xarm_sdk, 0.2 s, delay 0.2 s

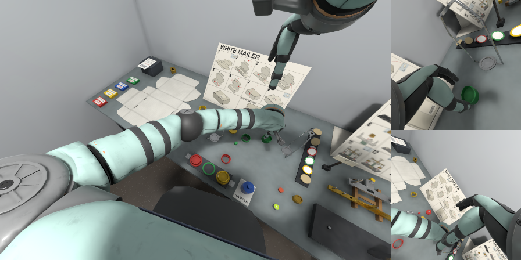R 406 -55 427, -1 0 -100, 100 -2 -1, 81, tips 13 -10 103, 18 89 104, 3 90 105. L 516 -205 57, 0 0 -100, -73 68 0, 53, tips 12 -6 104, 18 -72 106, 4 -72 105. Base. Head 17 52. Camera 119 21 595, 51 18 -84, 29 -96 -3
right.set_servo_cartesian([406.4, -54.9, 427.1, -179.2, -0.1, 88.9])
right.set_gripper_position(850)
right.move_thumb(12.6, -10.3, 103.3)
right.move_index(17.8, 89.0, 104.3)
right.move_middle(3.4, 89.6, 105.3)
left.set_servo_cartesian([516.1, -205.4, 56.9, -179.9, 0.3, -132.8])
left.set_gripper_position(560)
left.move_thumb(12.2, -6.2, 104.5)
left.move_index(17.8, -71.6, 105.5)
left.move_middle(3.6, -72.2, 105.2)
base.move(0.0, 0.0, 0.0)
head.move(17.1, 51.6)

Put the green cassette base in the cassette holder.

right.set_servo_cartesian([406.4, -54.8, 427.1, -179.2, -0.1, 88.9])
left.set_servo_cartesian([515.6, -204.8, 34.8, -179.9, 0.3, -132.8])
left.set_gripper_position(563)
left.move_thumb(12.3, -6.5, 104.5)
left.move_index(17.7, -71.7, 105.5)
left.move_middle(3.6, -71.9, 105.2)
base.move(-0.1, -0.1, 0.0)
